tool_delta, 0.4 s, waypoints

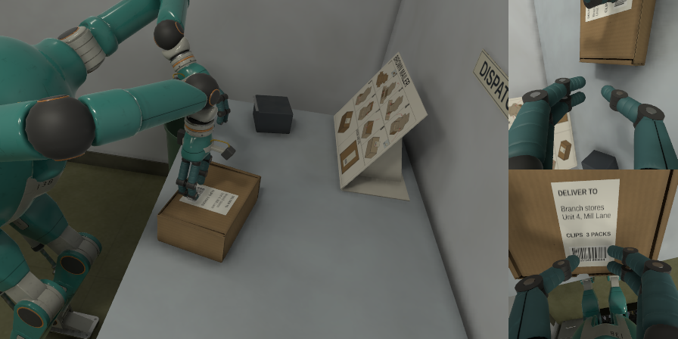R -57 633 801, 0 100 1, -34 1 -94, 36, tips 0 -27 146, 12 26 147, -12 26 146. L -30 563 979, 56 72 -42, -69 68 24, 20, tips 0 19 145, 12 -18 146, -12 -18 147. Base. Camera 1537, 7 58 81, 99 -12 0

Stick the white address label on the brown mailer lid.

R500500516500500500501t500500500i500500500m500500501 L500500500500500500501t500501500i500500500m500500500 B500500500
